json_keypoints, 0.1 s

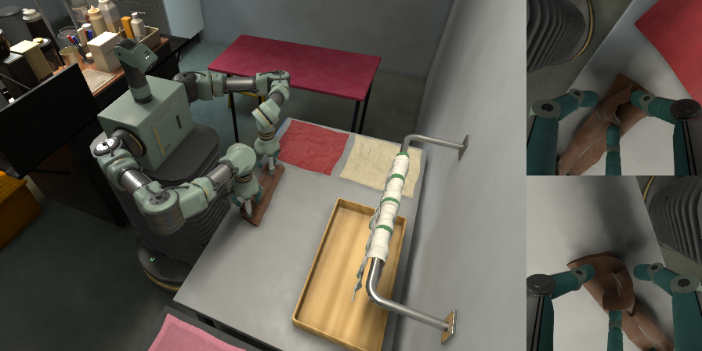R 452 -98 828, 1 2 -100, -55 84 1, 56, tips 0 -34 147, 30 17 147, -32 21 148. L 437 111 824, 1 -1 -100, 34 94 -1, 48, tips 0 30 146, 26 -15 145, -30 -19 146. Base. Camera 839 -732 1769, -31 61 -73, 91 41 -4
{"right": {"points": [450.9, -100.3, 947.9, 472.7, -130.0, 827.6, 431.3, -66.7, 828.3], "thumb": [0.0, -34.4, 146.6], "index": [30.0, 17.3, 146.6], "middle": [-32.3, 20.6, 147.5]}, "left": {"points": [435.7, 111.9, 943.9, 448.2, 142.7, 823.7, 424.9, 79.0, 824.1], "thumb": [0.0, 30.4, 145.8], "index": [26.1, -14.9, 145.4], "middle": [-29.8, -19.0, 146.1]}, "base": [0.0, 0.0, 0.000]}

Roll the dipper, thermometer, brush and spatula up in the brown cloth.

{"right": {"points": [451.7, -100.2, 943.5, 470.6, -129.2, 823.4, 432.7, -70.9, 823.5], "thumb": [0.0, -34.5, 146.6], "index": [30.3, 16.9, 146.9], "middle": [-25.4, 12.6, 146.5]}, "left": {"points": [436.7, 112.1, 941.2, 445.2, 135.6, 821.2, 428.1, 88.4, 821.2], "thumb": [0.0, 25.4, 144.8], "index": [19.1, -10.9, 144.4], "middle": [-19.8, -12.0, 144.1]}}
